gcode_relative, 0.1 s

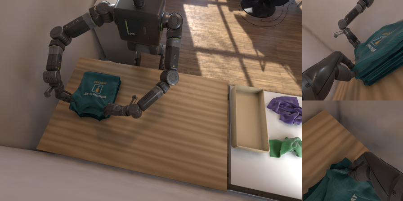R 564 -357 111, 4 55 -83, 23 -82 -53, 0, tips 15 40 125, 23 53 127, 2 49 126, -12 47 121, -28 49 109. L 571 -88 102, 14 -57 -81, 2 82 -58, 0, tips 16 -36 126, 21 -51 126, 9 -51 127, -13 -47 122, -28 -49 109. Base. Camera 840 287 1070, -39 -11 -92, -24 97 -1

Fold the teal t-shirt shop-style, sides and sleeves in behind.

T1 G91 G1 X0.4 Y1.4 Z-0.2 A0.2 B0.2 C-0.1 S0.0
T2 G91 G1 X0.0 Y2.0 Z-2.3 A-0.5 B0.6 C0.0 S0.0
